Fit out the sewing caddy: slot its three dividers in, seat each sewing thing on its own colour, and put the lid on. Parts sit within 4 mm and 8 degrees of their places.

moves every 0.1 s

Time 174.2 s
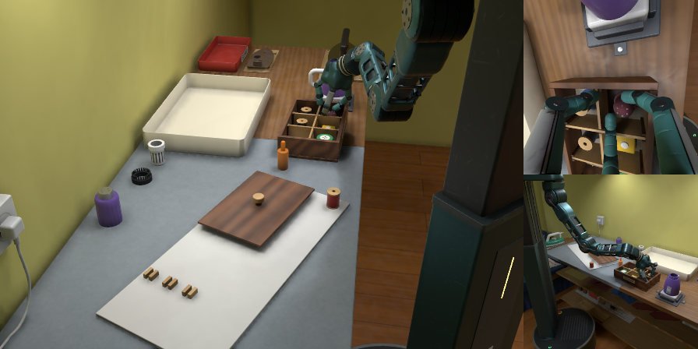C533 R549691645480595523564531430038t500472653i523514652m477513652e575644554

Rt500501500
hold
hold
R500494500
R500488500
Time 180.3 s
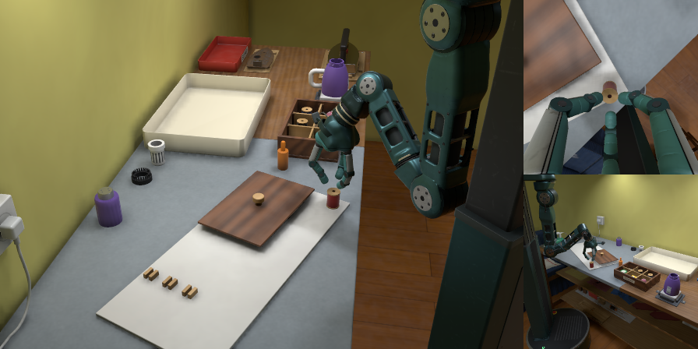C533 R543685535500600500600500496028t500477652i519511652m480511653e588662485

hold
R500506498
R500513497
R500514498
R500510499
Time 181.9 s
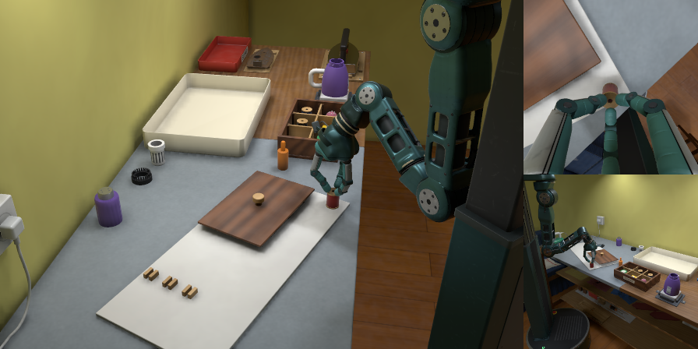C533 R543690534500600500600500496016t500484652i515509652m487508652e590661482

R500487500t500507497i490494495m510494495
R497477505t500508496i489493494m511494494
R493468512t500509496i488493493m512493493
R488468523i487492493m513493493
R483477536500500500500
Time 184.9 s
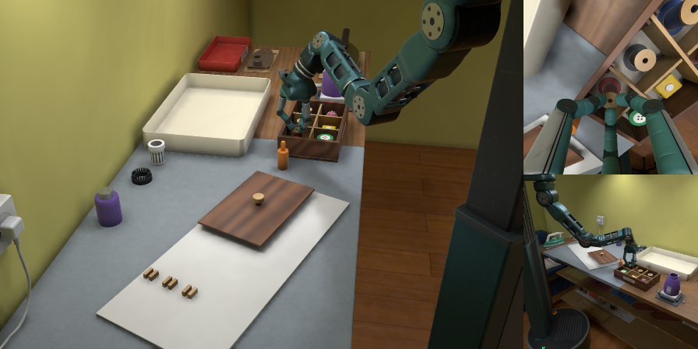C533 R525687607501600501600499493016t500484652i515508653m487508652e564641544

R500512500
R500506500
hold
R500501500
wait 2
Rt500506497i491495495m509495495
Rt500500499i497498498m502499498
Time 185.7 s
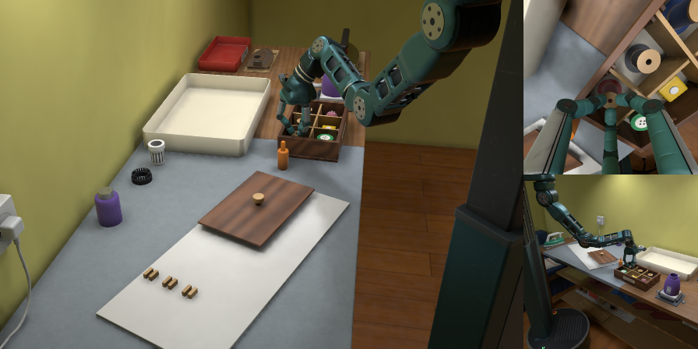C533 R525689607501600502600499493016t500484652i515509653m487508652e565641543

Rt500496500i502501499m497502500
R500500500t500496501i503502500m496502500
Rt500495501m495503501
R500499500m497502500
R500496500m499500500
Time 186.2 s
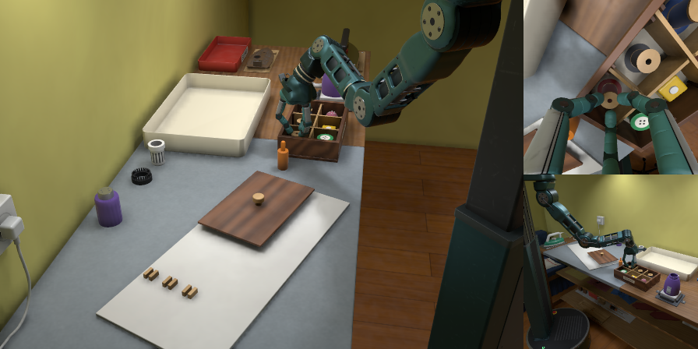C533 R525689607501600501600499493025t500479653i517510652m482510652e565641543

R500491500
R500488500t500501500
R500489501
R500494500
R500498500
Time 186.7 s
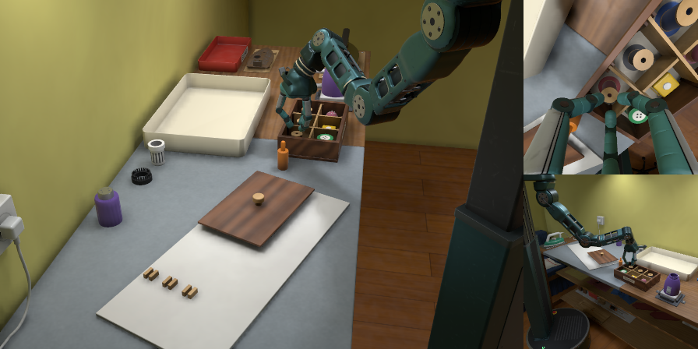C533 R525685607501600501600499493024t500480652i518510653m482510652e564641544

hold
hold
R498490498t500494500i505503500m495503500
R495480494t500492500i507504500m493504500
R486479484
R478483472500499500500
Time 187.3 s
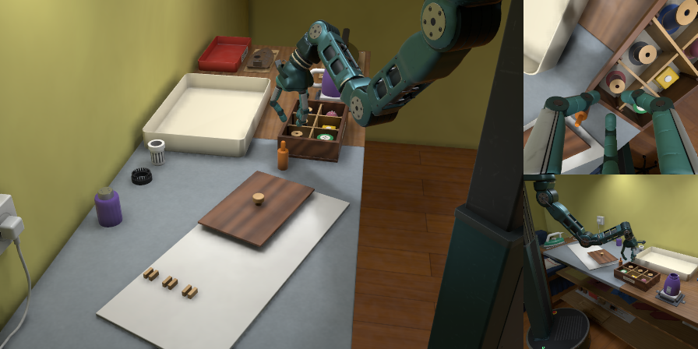C533 R521678602501600502600499494038t500472653i524514653m476514652e563641543

R473489464
R472494459499499500500
R474497457
R476499456
R478500455
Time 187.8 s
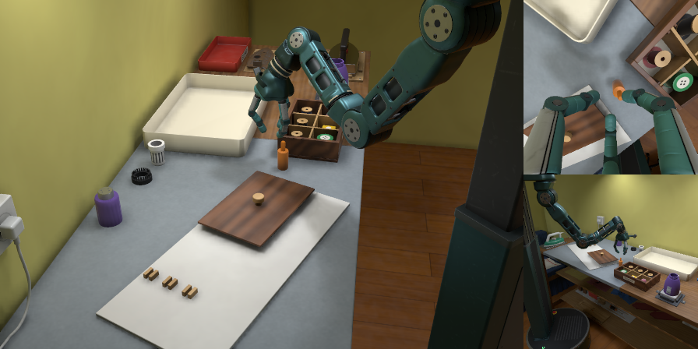C533 R508675581501600502600499495040t500472652i524514653m476514652e558647531

R480500454499499500500
R483500453
R485501453499499501500
R488501452
R490502452
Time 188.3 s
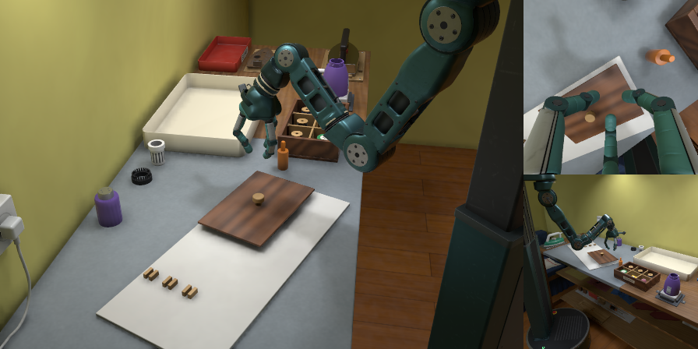C533 R498675553500600501600500496040t500472653i524514653m476514652e557653517

R493505451499499500500
R496509452
R499517458
R500523466
R501523479
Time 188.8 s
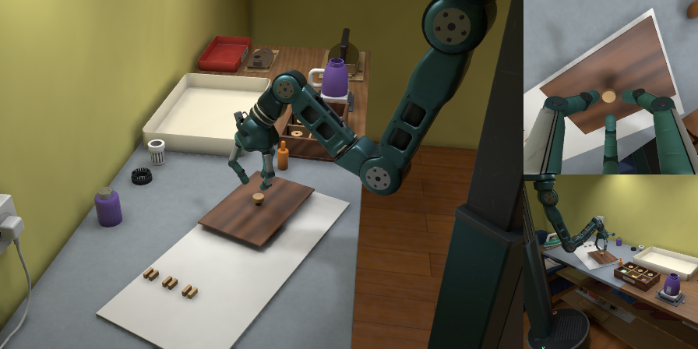C533 R497682531500600500600500497040t500472652i524514653m476514652e564658503

R501520491
R500512498
hold
hold
hold
hold
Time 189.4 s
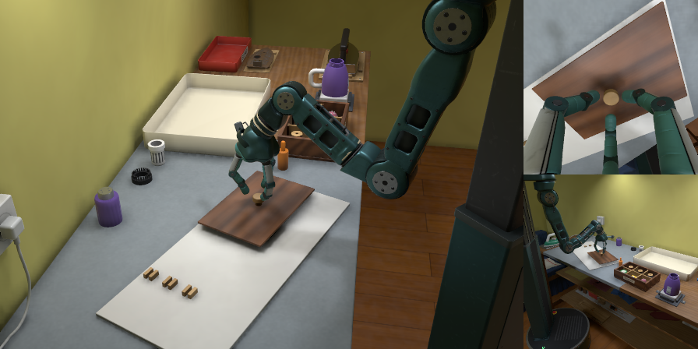C533 R497688529500600500600500497040t500472653i524514653m476514652e567659501

R500507501500499500500
R500514501
R500515500500500501500
R501512500
R501507500
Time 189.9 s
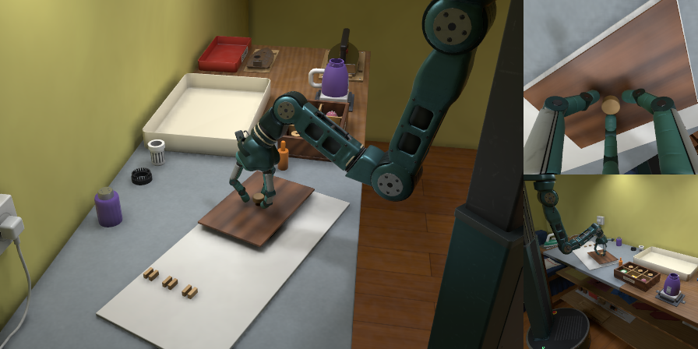C533 R497694529500600500600500498040t500472652i524514653m476514652e569660500

hold
hold
Rt500503500i497498500m502499500
Rt500509500i493496500m507496500
Rt500512500i489494500m510494500
Rt500512500i489494500m510494500
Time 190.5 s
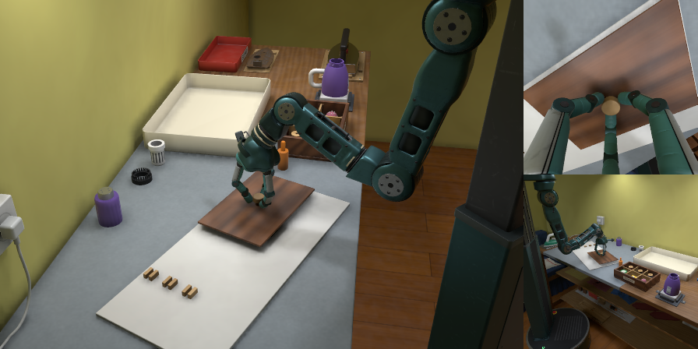C533 R497694529499600500600501498026t500479653i519511653m481511653e569660499

Rt500504500m508495500
Rt500509495i489493493m511494494
Rt500517489i478487484m521488485
Rt500524485i471483477m528484478
Rt500523487i472484480m528484480
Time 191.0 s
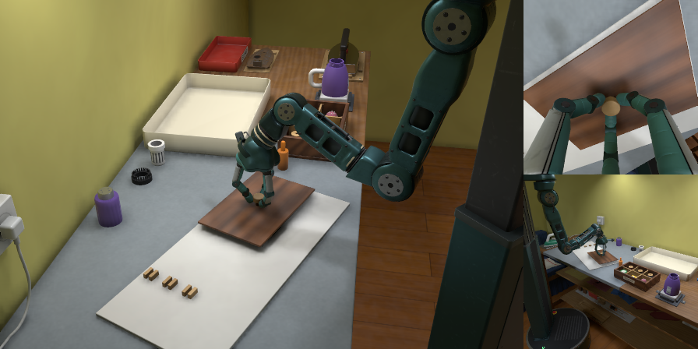C533 R497694529500600500600500498021t500482652i516509652m483510652e569660499

Rt500522488m527484481
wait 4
R500498501
hold
hold
hold
R500489500
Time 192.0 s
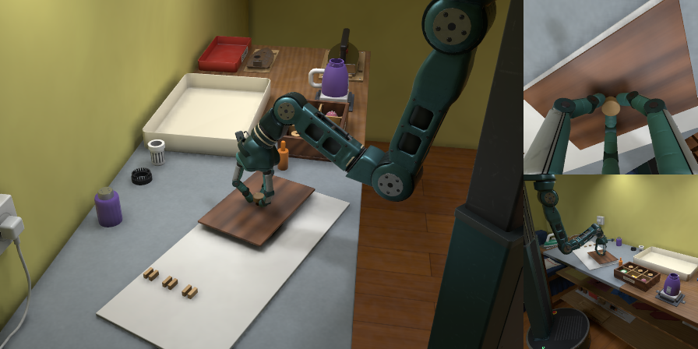C533 R497694529499600500600501498021t500482652i516509652m483510652e569660499

R500478501
R499467507500499500500
R499459515
R499461528501497500500
R500469541501496500500
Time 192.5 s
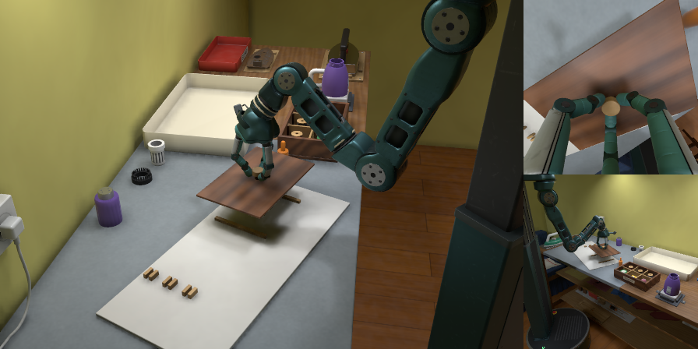C533 R497677536499600501600501500021t500482652i516509652m483510652e561657506

R502478548501495500500
R504485551501495500500
R508490552501495500500
R511493552501496501500
R514496552501496501500
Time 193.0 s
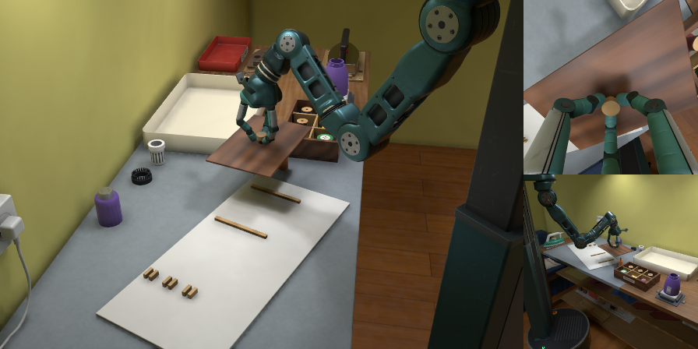C533 R500669564499600502600501509021t500482652i516509652m483510652e555650524

R516498551501495501500
R519499550502495501500
R522499549502496501500
R525499547501496500500
R527499546501496500500
